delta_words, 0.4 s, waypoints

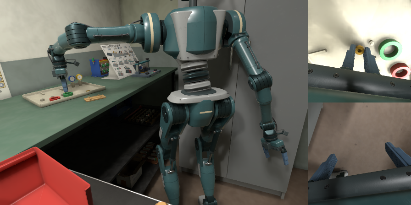R 662 687 856, 26 94 -23, 23 -29 -93, 110. L -509 247 975, 1 100 0, 36 0 -93, 20. Base. Camera 1181, -2 34 94, 100 5 0

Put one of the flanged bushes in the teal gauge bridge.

R right 0 L right 6 up 23 away 5 close 9 B500500500
